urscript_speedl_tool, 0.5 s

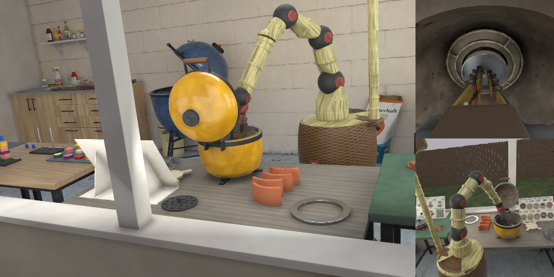R 56 565 1884, -22 96 17, -59 1 -81, 13. Base. Camera 671, -3 25 97, 99 11 0

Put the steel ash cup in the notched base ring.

speedl(in_tool([0.004, 0.004, 0.003, 0.00, 0.00, 0.00]), a=5)
rq_move(255)
set_base([0.000, 0.000, 0.000])
